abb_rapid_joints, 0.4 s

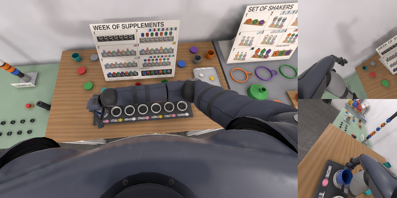R joints 42 -3 -90 90 30 -56 20, 307 226 45, 0 0 -100, 26 97 0, 37, tips 15 19 124, 24 71 125, 7 72 126, -10 43 56, -22 42 51. L joints 95 75 -52 108 85 -99 29, 467 393 518, 0 0 -100, -100 0 0, 96, tips 15 12 123, 23 -106 124, 6 -106 125, -10 -40 69, -21 -38 63. Torso joints 809. Base. Head -6 69. Camera 105 -6 675, 36 -4 -93, -10 -100 0
T_ROB_R: MoveAbsJ [42.0,-2.6,-90.1,89.7,30.1,-56.1,20.2], vmax, fine, tool0;
T_ROB_R: g_MoveTo 37.1;
T_ROB_R: Set_thumb [14.8,19.1,124.3];
T_ROB_R: Set_index [23.7,70.8,125.3];
T_ROB_R: Set_middle [7.0,71.6,125.5];
T_ROB_R: Set_ring [-10.1,43.1,55.9];
T_ROB_R: Set_little [-21.8,41.8,50.6];
T_ROB_L: MoveAbsJ [95.2,75.4,-52.5,107.5,84.6,-98.5,29.3], vmax, fine, tool0;
T_ROB_L: g_MoveTo 96.0;
T_ROB_L: Set_thumb [15.1,12.3,123.0];
T_ROB_L: Set_index [23.2,-105.5,124.3];
T_ROB_L: Set_middle [6.2,-106.2,125.3];
T_ROB_L: Set_ring [-9.7,-39.7,69.3];
T_ROB_L: Set_little [-20.7,-38.3,63.5];
Set_torso [809.5];
Set_base [0.0,0.0,0.0];
Set_head [-5.6,68.8];

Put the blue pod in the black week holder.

T_ROB_R: MoveAbsJ [42.1,-2.7,-90.0,89.9,30.1,-56.3,20.2], vmax, fine, tool0;
T_ROB_R: g_MoveTo 41.0;
T_ROB_R: Set_thumb [14.3,16.6,124.5];
T_ROB_R: Set_index [23.7,73.1,125.4];
T_ROB_R: Set_middle [7.6,73.8,125.7];
T_ROB_R: Set_ring [-10.2,43.3,55.7];
T_ROB_R: Set_little [-21.4,41.8,50.6];
T_ROB_L: MoveAbsJ [89.4,78.8,-54.2,111.3,82.5,-91.8,31.4], vmax, fine, tool0;
T_ROB_L: g_MoveTo 68.9;
T_ROB_L: Set_thumb [15.3,-6.3,124.3];
T_ROB_L: Set_index [24.1,-85.7,125.6];
T_ROB_L: Set_middle [6.1,-88.7,125.3];
T_ROB_L: Set_ring [-9.7,-40.1,65.9];
T_ROB_L: Set_little [-20.7,-39.3,59.5];
Set_head [-5.6,68.7];
